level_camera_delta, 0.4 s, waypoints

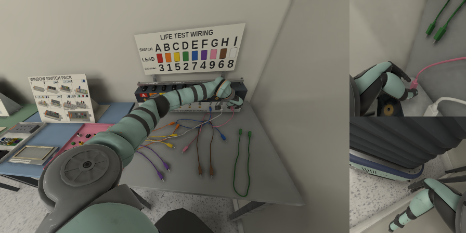R 218 964 -294, 19 88 -44, -23 47 85, 81, tips 13 -10 103, 18 89 104, 3 90 105. L 280 443 506, 9 90 43, -98 -1 21, 12, tips 13 -22 104, 12 -57 106, 5 -37 59. Base. Head 41 37. Camera 1346, -7 68 73, 99 10 0

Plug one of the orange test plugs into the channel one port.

R500500500500500500500t500500500i500500500m500500500 L350488474498546501501t500500500i500501500m500500502 B500500500
